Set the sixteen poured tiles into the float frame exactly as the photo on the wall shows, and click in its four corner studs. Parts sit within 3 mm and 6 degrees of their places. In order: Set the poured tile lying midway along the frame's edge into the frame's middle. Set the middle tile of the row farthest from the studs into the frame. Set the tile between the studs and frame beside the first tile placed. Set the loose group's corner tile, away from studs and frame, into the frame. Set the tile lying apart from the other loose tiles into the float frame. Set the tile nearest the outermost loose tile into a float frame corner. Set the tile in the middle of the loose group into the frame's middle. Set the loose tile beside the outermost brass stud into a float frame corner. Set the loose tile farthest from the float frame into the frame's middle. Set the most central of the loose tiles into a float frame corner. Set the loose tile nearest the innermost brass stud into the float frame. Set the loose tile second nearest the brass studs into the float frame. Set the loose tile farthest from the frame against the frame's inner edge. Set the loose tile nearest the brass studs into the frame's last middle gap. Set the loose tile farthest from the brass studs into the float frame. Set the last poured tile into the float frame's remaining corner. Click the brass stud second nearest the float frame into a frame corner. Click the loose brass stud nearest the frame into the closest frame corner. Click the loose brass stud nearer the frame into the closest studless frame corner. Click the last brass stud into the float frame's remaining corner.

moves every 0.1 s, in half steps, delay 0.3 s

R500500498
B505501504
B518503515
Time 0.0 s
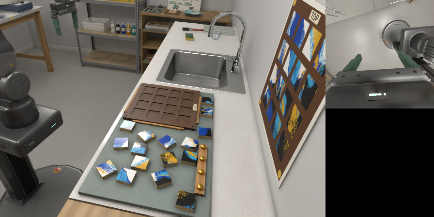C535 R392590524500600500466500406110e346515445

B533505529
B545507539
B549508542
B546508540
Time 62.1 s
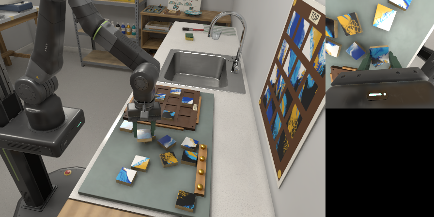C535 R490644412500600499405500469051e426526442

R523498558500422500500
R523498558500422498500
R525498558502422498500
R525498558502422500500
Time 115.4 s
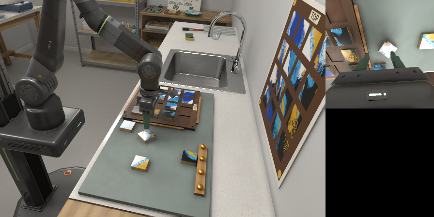C535 R492643420500600501478501402063e426526444

R487514400
R489518422500502500500
R493516450
R494510476
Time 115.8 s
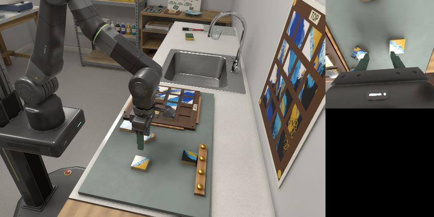C535 R489645394500600500476500403063e429529432

R496504494
R498500500
hold
hold
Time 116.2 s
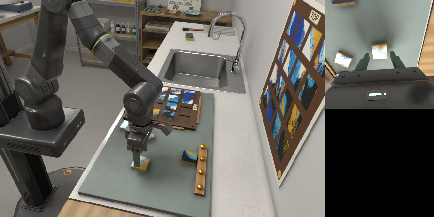C535 R487648384500600501476501403063e431531428

hold
hold
R498498504
hold
R500498504
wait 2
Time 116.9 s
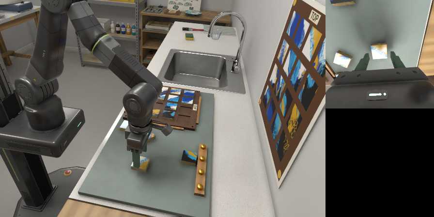C535 R487648384500600500476500403063e431531428

R498518502
R498534502
R500534502
R500522502498500500477
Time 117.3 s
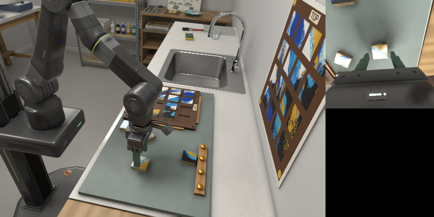C535 R488650385500600500476500403063e432532428

R498510502
R498502502
hold
hold
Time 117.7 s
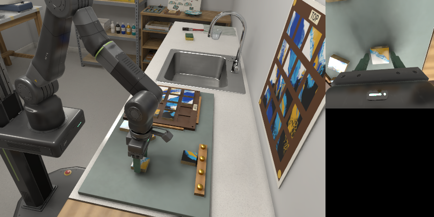C535 R488656385499600500476500403063e435534427

hold
R498496502
R498486502
R500474504
R508462516
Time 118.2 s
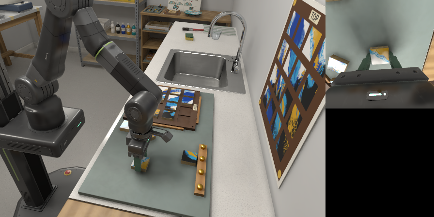C535 R488656385500600500476500403051e435534427

R518456536500498500500
R537460566
R553468597
R559480613500498500500
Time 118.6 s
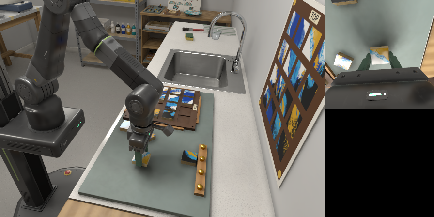C535 R490648389500600500476500403051e432531430

R561488615
R563494615502498498500
R563498615
R563500615502498500500
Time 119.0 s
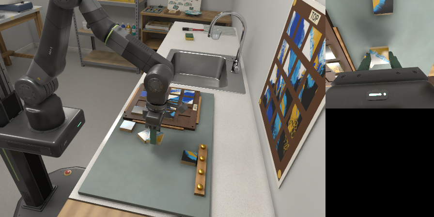C535 R503643412499600499477499403051e434530442

R563500615
R563502615
R561504613500498498500
R555510603
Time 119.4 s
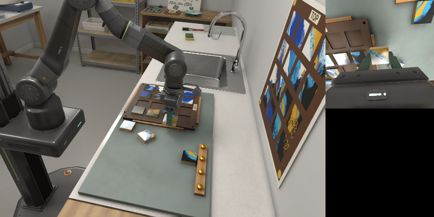C535 R517643437499600500479500402051e441534453

R547516587
R533516558502498500500
R518514534
R506506514
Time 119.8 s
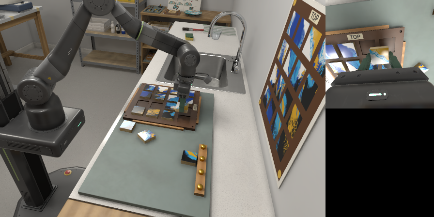C535 R530646460500600499479499402051e449541464

R500500502
R498498498
hold
hold
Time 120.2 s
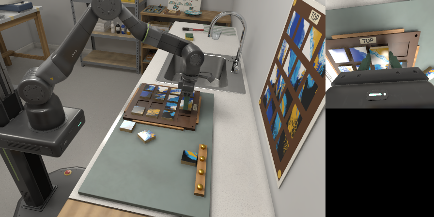C535 R533648465500600500480500402051e452544466

hold
R498498496
R496498494
hold
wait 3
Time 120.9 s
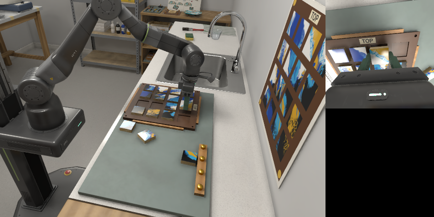C535 R532648464500600500480500402051e452544466

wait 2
R500512500
R500526500
R498522500
R498510500
R498504500
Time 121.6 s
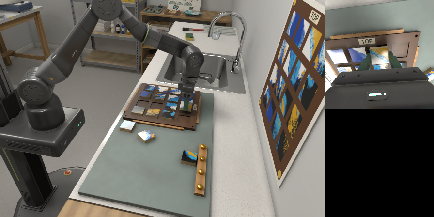C535 R533651464499600500480500402051e453545466

R498504500
R498506498
R498504498
R498502498
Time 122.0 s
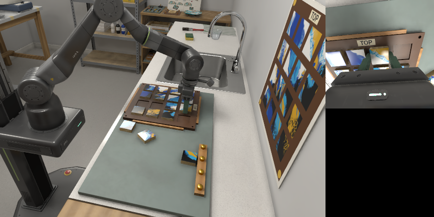C535 R533653465500600500480500402051e454546466

hold
hold
R498500500500500498510
R498500500500500498506
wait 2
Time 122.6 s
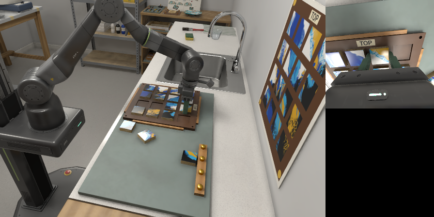C535 R533654465500600500480500402051e454546466

hold
hold
R498490498
R498478498
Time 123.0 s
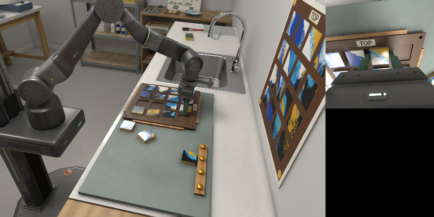C535 R533654465500600500480500402057e454546466

R498468490
R496464474
R497464446500502500506
R495470412
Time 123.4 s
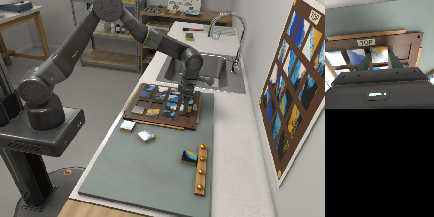C535 R533650464500600500480500402057e452545466

R493482386500502500500
R493490378500502500500
R493494376500502500500
R493498376500504500500
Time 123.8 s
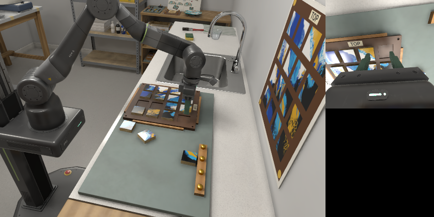C535 R532644446500600500479500402063e451542457

R493500378
R493504378
R493510384498502500500
R495514398
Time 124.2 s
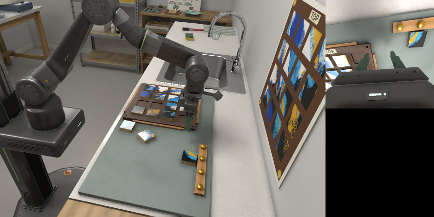C535 R531644419500600501477501403063e452543444

R497516422500502500500
R497514448
R496510474
R498504492
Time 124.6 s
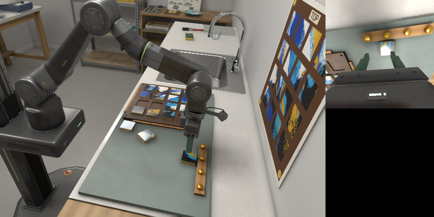C535 R530647395500600501476501403063e455548432

hold
hold
hold
hold
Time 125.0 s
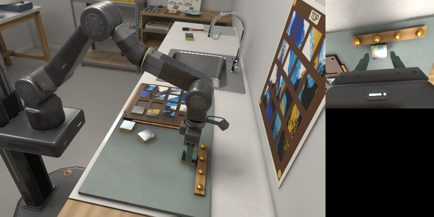C535 R530648392500600500476500403063e455550430

hold
R500498504
hold
R498498504
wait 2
R498516500
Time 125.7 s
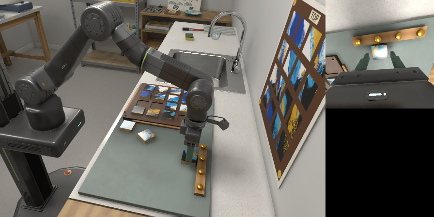C535 R530648393500600500476500403063e455550431

R498534502
R498534502
R498522502500500500477
R496510500
hold
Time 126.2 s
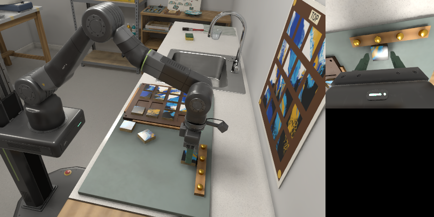C535 R530653393500600500476500403063e457552430

hold
R498496502
R498486502
R498474504500498500500
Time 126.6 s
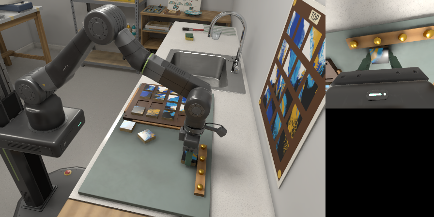C535 R530656393500600500476500403051e458552430

R494462516500490500500
R486456534500480500500
R471458568500462500500
R461468596500446500500
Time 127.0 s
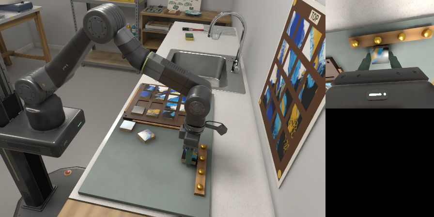C535 R530652394500600500477500403051e456550431

R457478609500436500500
R455488611500434500500
R453496613500434500500
R453498613500434500500
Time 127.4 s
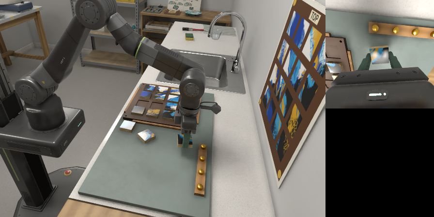C535 R524644410500600500510500401051e447539442

R455498613502434500500
R455498611502434502500
R453502611500434502500
R455506609500434500500
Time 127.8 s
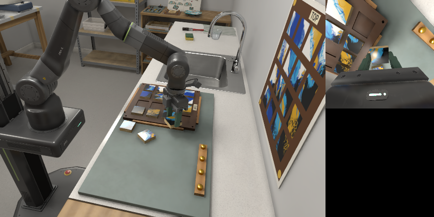C535 R514643435500600499558499419051e437532453

R459510600502440500500
R465514584502450500500
R475516560502466500500
R484512536502480500500
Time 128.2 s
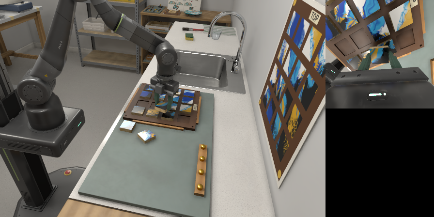C535 R504644460500600499590500457051e431528464

R492506514500490500500
R496500502
hold
hold
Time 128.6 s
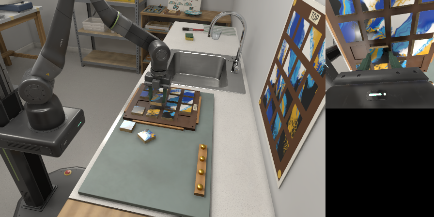C535 R499648472500600500598500480051e429528468

hold
hold
R498500498
R498500496
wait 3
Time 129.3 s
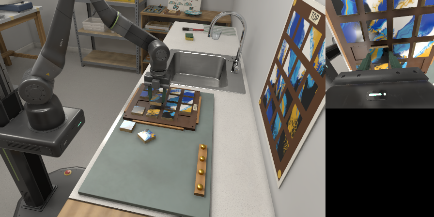C535 R499648472500600500598500480051e430528468

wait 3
R498512498
R498524498
R498522500
R498512500
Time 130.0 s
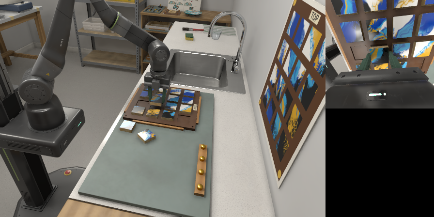C535 R499649471500600500598500480051e430529468

R498504498
R496504498
R496506498
R496508498
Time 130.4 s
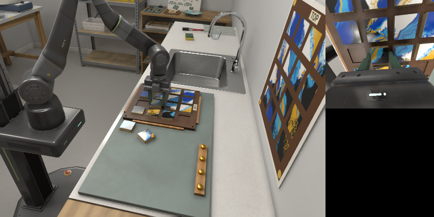C535 R499652471500600500598500480051e432530468

hold
hold
hold
hold
hold
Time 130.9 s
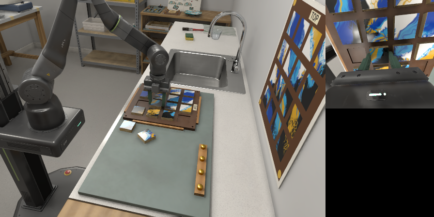C535 R499652471501600499598499480051e432530468

R498502498
R496496498
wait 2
R498502500
R498504500
R498506500
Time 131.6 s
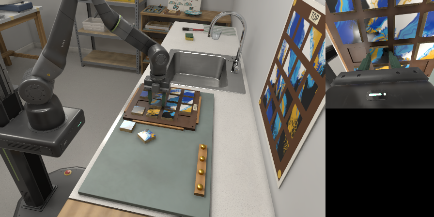C535 R499652471500600500598500480051e432530468

R498506500
hold
hold
hold
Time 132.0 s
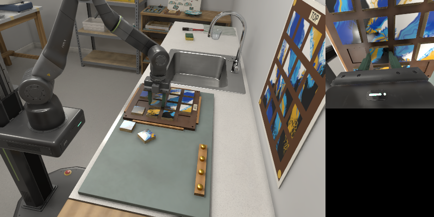C535 R499654471500600500598500480051e433530469

R498500498500500500510
R498500498500500500506
hold
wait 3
R498496500
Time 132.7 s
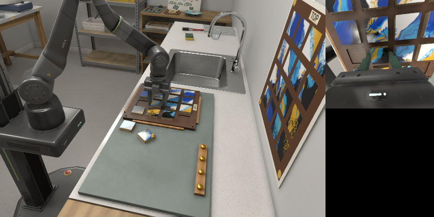C535 R499654471500600500598500480057e433530469

R498484500
R496472498
R486464484
R474462468502500500506
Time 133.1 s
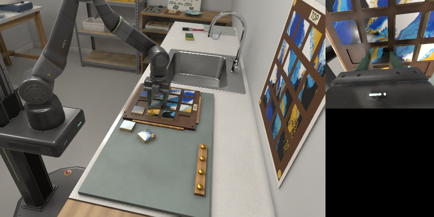C535 R499653471500600500598500480057e432530468

R451468437502502500500
R433478413500504500500
R423488399
R421498397500504500500
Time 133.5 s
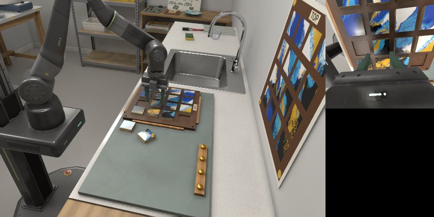C535 R494645464500600500598500479057e424525463

R427508407
R437516421498502500500
R457520443498502500500
R474518466
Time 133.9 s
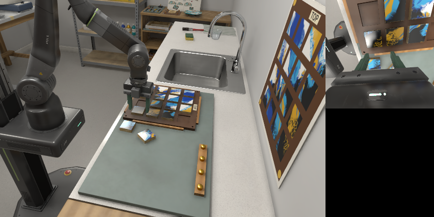C535 R477645442500600501597500477063e413520454

R488510484
hold
hold
hold
